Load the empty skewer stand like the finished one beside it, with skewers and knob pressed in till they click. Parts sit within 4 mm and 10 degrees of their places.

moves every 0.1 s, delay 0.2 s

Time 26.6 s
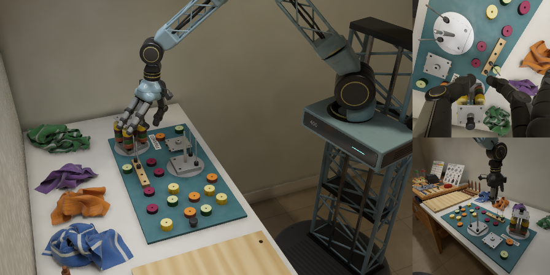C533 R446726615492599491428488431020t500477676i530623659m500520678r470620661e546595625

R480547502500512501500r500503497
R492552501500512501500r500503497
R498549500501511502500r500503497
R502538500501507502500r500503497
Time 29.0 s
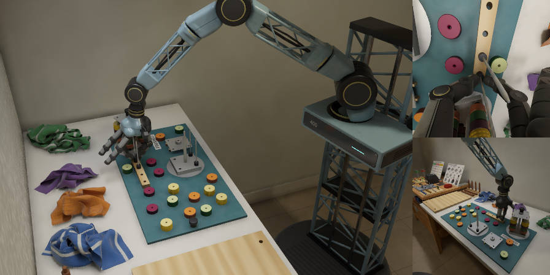C533 R433764616489599494412488454004t500486676i530619662m500513678r470625657e527618621

Rt500502499i500505496m500496498r500499501
Rt500505497i500501499m500492496r500493506
Ri500496503m500491496
Rt500506497i500492506r500492506
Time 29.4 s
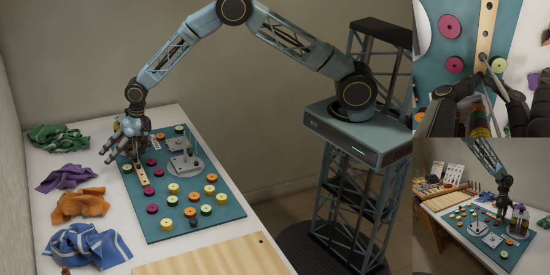C533 R434764616489599494412488454001t500487676i530620661m500511678r470623658e527618621

Rt500506498i500493505r500492506
Ri500496503r500492506
Rr500492505
R500498500i500501499r500492505
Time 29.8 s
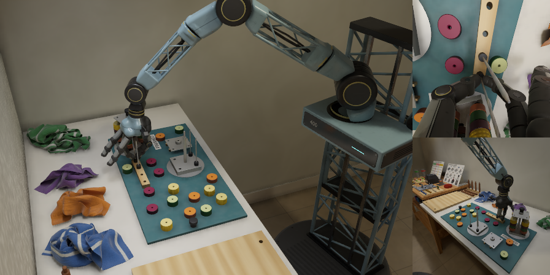C533 R433764616489599494412488454000t500488676i530607671m500511678r470613666e527618621

R500491500m500491497r500492505
R500481500r500492505
R500467500i500497502r500492505
R501456500i500495503r500494503
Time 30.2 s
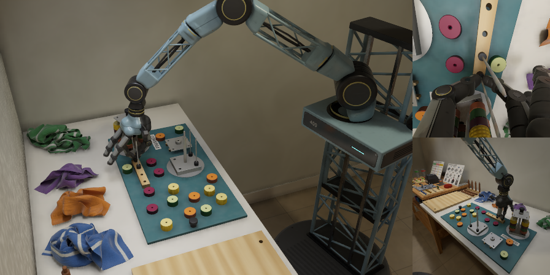C533 R433760616489599494412487454000t500488676i530608670m500511678r470603672e528615621

R502449499
R507451498500502500500
R519464494500508499500i500498501r500498501
R533480490500515499500
